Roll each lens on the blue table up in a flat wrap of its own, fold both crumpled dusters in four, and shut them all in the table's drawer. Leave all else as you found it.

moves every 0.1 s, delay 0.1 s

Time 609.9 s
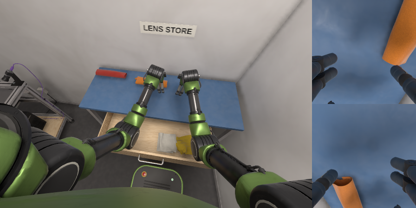C559 R539680391486598513472509404076t500453646i512546646m488546647e551643282 L509679396516598508505491599077t500548646i512454647m488453647e465643296

B511561502
B511561502
B510557502
B508549501
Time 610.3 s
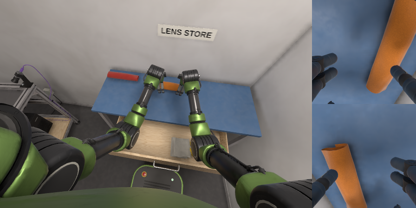C559 R541680390487598513472509404076t500453646i512546646m488546647e553643281 L511680396517598508505491599077t500548646i512454647m488453647e467643295

B506537501
B504523501
hold
hold
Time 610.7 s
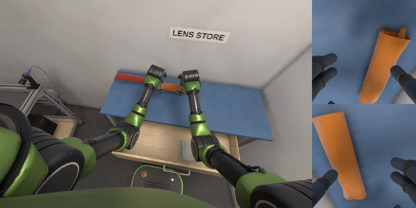C559 R542680390487598513472509404076t500453646i512546646m488546647e554643281 L512680395518598508505491599077t500548646i512454647m488453647e468643295

hold
hold
hold
L497500500
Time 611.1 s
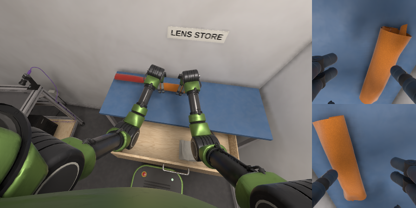C559 R540680391486598513472509404076t500453646i512546646m488546647e550643282 L510679396517598508505491599077t500548646i512454647m488453647e464643296

hold
hold
hold
R502499502t500499500i500501500m500501500 L504499502500501500500
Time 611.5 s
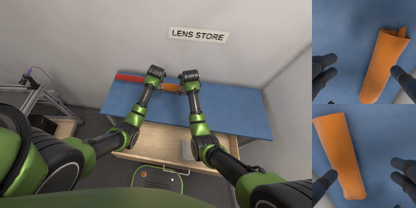C559 R541680391487598513472509404076t500453646i512546646m488546647e552643282 L511680396517598508505491599077t500548646i512454647m488453647e466643296

R501500507499499500500 L506500507499501500500i500499500m500499500
R501501515498498501500 L510501514498503500500
R502503521498497501500t500499500i500501500m500501500 L513503518497504500500t500501500
R503505523497497501500 L516505521497505500500i500499500
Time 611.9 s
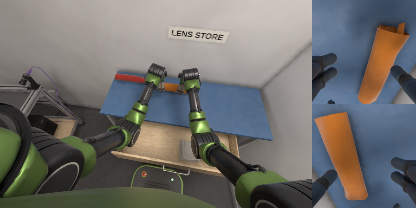C559 R541680394486598511473507404077t500452646i512547646m488547647e552642284 L512680399517598506506492599078t500548646i512453647m488453647e467642298

R503507524498496501500 L517508522497505500500
R502510523497496502500 L517510521497505500500
R501513522497497502500 L516513520497504500500
R501516520497498501500 L514516517496503500500
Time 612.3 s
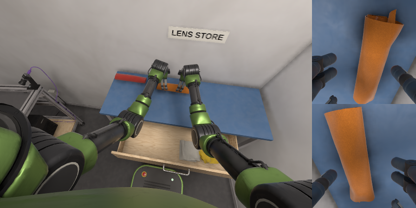C559 R542683401484598508477504403078t500451646i512547646m488547647e552636292 L517683405517599502512496599079t500549646i512453647m488453647e470636306

R501519517497499501500 L513519515
R500518512 L509518510497501500500
R500514508498499500500 L506515506
R500508503
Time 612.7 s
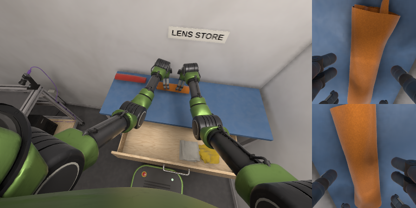C559 R542689406483598504479500402078t500451646i512547646m488547647e552630299 L521689410517599497514500599079t500549646i512453647m488453647e474629314

hold
L500500499
hold
hold
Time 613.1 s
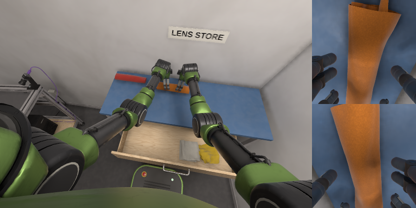C559 R542690407483599503479499402078t500451646i512547646m488547647e552628301 L522690410517599497514501599079t500549646i512453647m488453647e475627315

hold
hold
R499499499
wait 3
R500502499 L499502499
R500505499i500499500m500499500 L499505499i500501500
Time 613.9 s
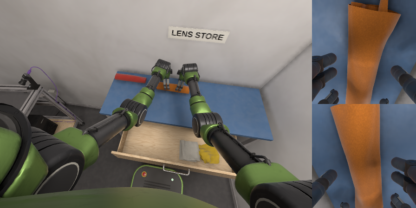C559 R542690407483599503479499402078t500451646i512547646m488547647e552628301 L522690410517599497514500599079t500549646i512453647m488453647e475627315

R500510499t500501500 L499509499500500501500t500496500i500503500m500503500
R500513500500500499500t500500499 L500513499t500498500i500502500m500501500
R500516499t500504500i500496500m500497500 L500516499t500496500i500504500m500504500
R500517499t500502500i500499500m500498500 L500517499500500501500t500500499i500501500m500500499
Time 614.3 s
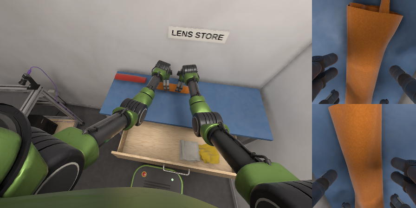C559 R542694407484599503479499402077t500452645i512546646m488547647e552627302 L522694411516599497514501599075t500546646i512454647m488454647e475626316

R500518498500500499500m500499500 L499517499
R500517499 L499517498t500501500i500499500m500499500
R500514499 L499514498
R500510499 L500511498
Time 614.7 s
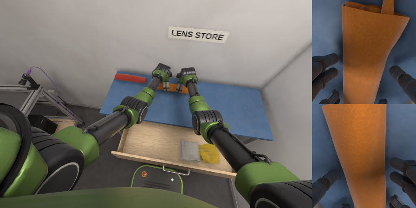C559 R542699407485599503479499402074t500454645i512545646m488545647e552626303 L522699411515599497514501599074t500546645i512455647m488454646e476624317

R500506499 L500506499501500500500
hold
hold
hold
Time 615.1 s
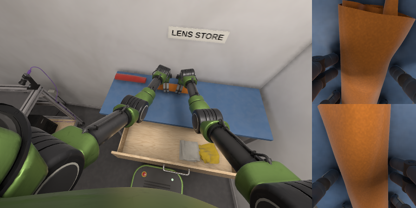C559 R542702407485599503479499402074t500454645i512545646m488545647e552625304 L522702411515599497514501599074t500546646i512455647m488454647e476623318

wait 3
Rt500502500i500498500m500499500 Lt500499500i500501500m500501500
Rt500506500i500495500m500496500 L500498499t500495500i500504500m500504500
R500499499t500505500i500494500m500495500 L500498500t500491500i500507500m500507500
R500499500t500505500i500495500m500495500 Li500507500
Rt500505500i500495500m500495500 L500499501t500489498i500509499m500509499
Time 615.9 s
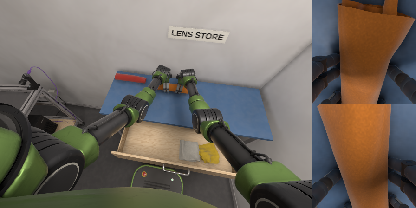C559 R542702408485599503479500402065t500459645i512541646m488542647e552625304 L522702411515599497514501599064t500540646i512459647m488459647e476623318

R500498501t500505500i500495500m500495500 Lt500495500i500505500m500505500
R500498501t500505500i500495500m500495500 L499499501t500498500i500504500m500505500
R500498501i500496500m500495500 Lt500497500i500502500
Rt500504500m500497500 Lt500492499i500506500m500506500
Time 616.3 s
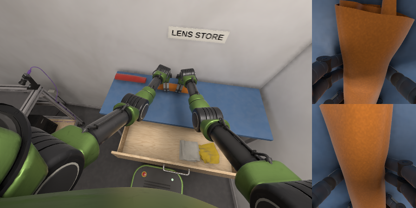C559 R542702408485599503479499402055t500464646i512536646m488536647e552624305 L522702412515599497514501599052t500534645i512465646m488465646e477622319

Rt500501500m500498500 Lt500490498i500507499m500507499
Rt500504499i500497500m500497499 L500498499t500493499m500505499
Rt500507498i500495499m500494499
R500499499t500511498i500492499m500492499 Lt500500501i500502500m500501500
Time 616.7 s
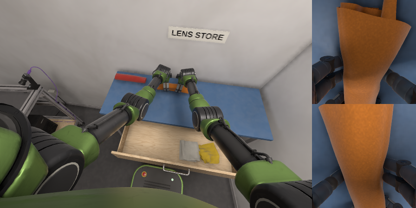C559 R542702409485599503479499402049t500467645i512534646m488533646e552623306 L522702412515599497514501599039t500526644i512470646m488471646e477622320

Rt500510498i500491499m500492499 L500499499t500503501i500500501m500499501
Rt500507499m500493499 Lt500505501i500499501
Rt500504500i500496500m500494500 Lt500505501m500499501
Rt500502500i500498500m500496500 Li500499500
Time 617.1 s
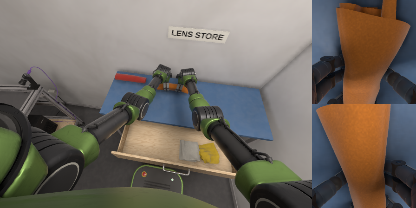C559 R542702409485599503479499402036t500474644i512527646m488529646e552623306 L522702412515599497514501599044t500531645i512470647m488469647e477621320

Lt500499500i500501500m500501500
R500498499t500501500i500500501m500498499 Lt500495499i500503499m500504499
Rt500498501i500501501m500499500 L499498499t500491498i500506499m500506499
Rt500496501i500502501m500500501 Lt500490497i500508498m500508498
Rt500496501m500500501 Lt500494499i500506499m500505499
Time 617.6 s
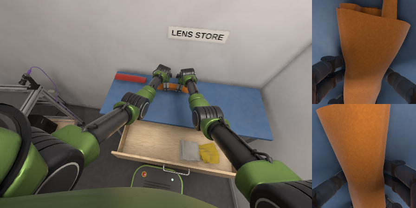C559 R542702409485599503479500402037t500473645i512527646m488529646e552622306 L522702412515599497514501599039t500528645i512471646m488472646e477621320

R500499498 Lt500496500i500503500m500504499
Rt500501500i500499500m500499500
Rt500505499i500496499m500496499 Li500503500m500505499
Rt500508498i500494499m500493498
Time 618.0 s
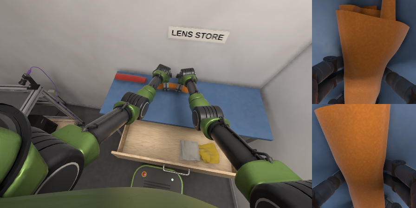C559 R542702409485599503479500402041t500470646i512528647m488529647e552622306 L522702412515599497514501599036t500526645i512474646m488472646e477621320

Rt500506499i500495499m500495499 Lt500498500i500502500m500504500
Rt500504499 Li500501500m500503500
Rt500502500i500498500m500497500 Lt500499500
hold
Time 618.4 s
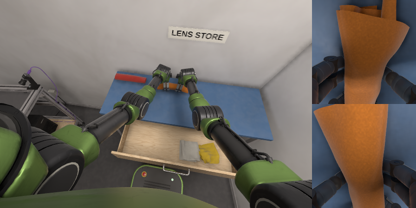C559 R542702409485599503479499402036t500473645i512525646m488528647e552622306 L522702412515599497514501599036t500527645i512474646m488473647e477621320

Ri500499500 Lm500502500
hold
Rt500502500m500498499 Lt500499500i500500501
Rt500501500
hold
Li500501500
Rm500498500
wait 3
Ri500500501
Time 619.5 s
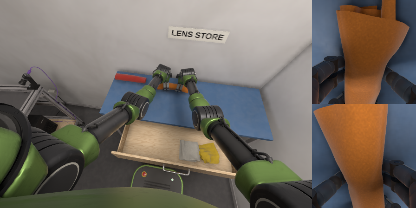C559 R542702409485599503479499402037t500473646i512525646m488528647e552622307 L522702412515599497514501599036t500527646i512474647m488473647e477621320

R500498498 L499499497
hold
hold
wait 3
Rt500504499i500498499m500496499 Lt500496499i500502499m500504499
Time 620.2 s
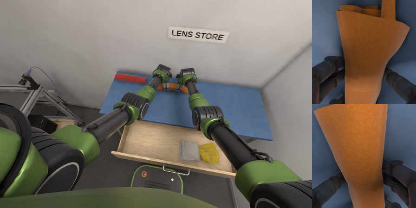C559 R542702409485599503479499402036t500473645i512525647m488528647e552622306 L522702412515599497514501599036t500527646i512475647m488473647e477621320

Rt500506499i500496499m500494499 Lt500494499i500503499m500505499
hold
Li500503499
Lm500505499
R500498498i500496499
L499497498
R500497498t500506499m500494499 L499496498
R500495498 L499495498
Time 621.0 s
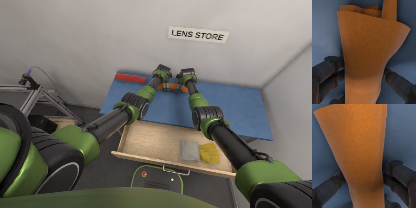C559 R542702409485599503479500402035t500474646i512525647m488527647e552623306 L522702412515599497514501599034t500526646i512475646m488473647e477621320

R500494498m500493499 L500494498
R500492498i500495499 L500492498
R500491498t500506498 L500490498
R500490498 L499489498
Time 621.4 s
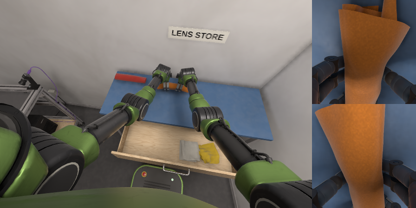C559 R542701409485599503479500402035t500474646i512525647m488527647e552623306 L522701412515599497514500599034t500526646i512475646m488473647e477622319

R500488498i500496499 L499488498
R500488498 L499488498i500503500m500505499
R500487498t500507498i500495498m500493498 L499488498t500494499i500504500m500506499
R500489499t500508498i500494498m500492498 L500489499t500494498i500504499
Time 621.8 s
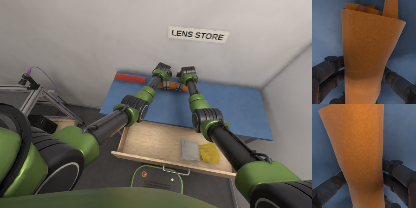C559 R542698409485599503479500402034t500474645i512525647m488527647e552624304 L522698412515599497514500599034t500525646i512475646m488473647e476623318

Rt500509498i500493499m500491498 Lt500493498i500505499m500507499
Rt500511497i500492498m500489497 L500495499
Lt500495499m500506499
R500498498 Li500503500
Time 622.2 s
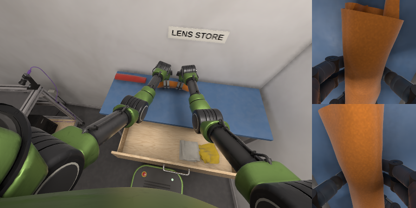C559 R542695409485599503479500402034t500475645i512524647m488527647e552625304 L522695412515599497514501599032t500525645i512476646m488474647e476624318

Rt500510497 L499498498t500496499m500505499
Rm500490497 Li500502499
Lt500497499i500502499m500504499
Rm500490498
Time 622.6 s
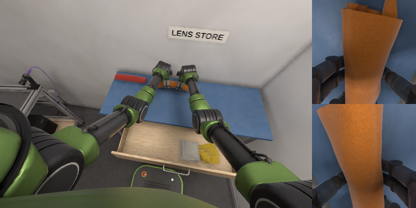C559 R542695409485599503479500402033t500475645i512524646m488527647e552625304 L522695412515599497514501599033t500525645i512476647m488474647e476624318

hold
R500497498t500511497i500492498 L499497498t500496499i500503499m500505498
R499493496 L498493495t500495499
R497487492 L497487492m500506499
R495480485t500510497 L494480485t500494499i500504500m500506499
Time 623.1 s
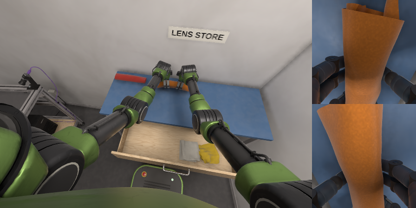C559 R542695408485599503479499402033t500475645i512524646m488527647e552625304 L522694412515599497514500599033t500525645i512476646m488474647e476624317

R492475478 L491475478t500493498i500504499
R489479470 L488478470
R486485464 L485485464t500495499i500503499
R484492461i500493498 L484493461t500496499m500505498
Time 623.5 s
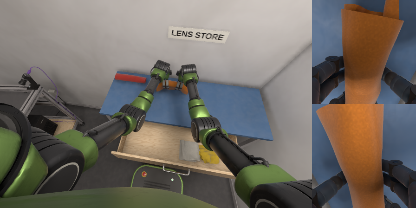C559 R539688401485599503479500402033t500475645i512524646m488527647e551634295 L519688404516599498514500599032t500524645i512476646m488474647e472634308

R483496460 L483496460m500505499
R483498459 L483498459i500502500
R483498459 L483498459i500503499
R483498459 L483498459
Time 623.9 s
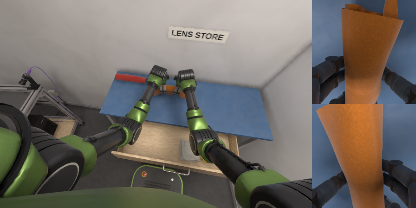C559 R535687390485599503479500402033t500475645i512524646m488527647e550640287 L514687394516599498514500599033t500525645i512476647m488474647e468640300

R484498459i500492498 L483498459
R483499459 L483498459
R484499459 L483498459
R483499459 L483499459
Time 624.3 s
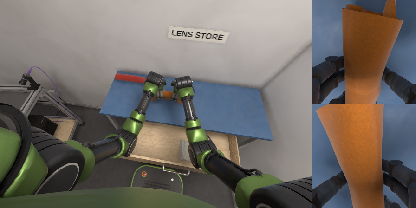C559 R529687378485599503479500402033t500475645i512524646m488527647e549646276 L509687381516599498514500599032t500525645i512476646m488474647e463647289

R483499459 L483499459
R483499459 L483499459
R484499459 L483499459
R484499459 L484499459
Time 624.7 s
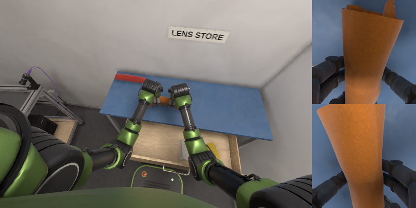C559 R524687366485599503479500402033t500475645i512524646m488527647e549650266 L504686369516599498514500599032t500525645i512476646m488474647e458652278

R484500459 L484499459t500495499
R484500460 L483500460
R483501460 L483501459
R483502460 L483502459
